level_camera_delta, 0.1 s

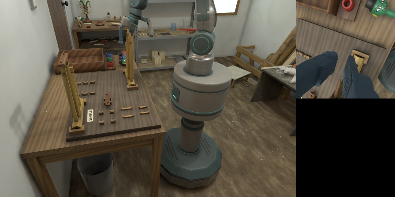R -133 391 1164, -34 94 -9, 91 35 21, 15. Base. Camera 1356, 1 56 83, 100 -2 0

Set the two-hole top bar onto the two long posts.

R497497497501501500500 B500500500
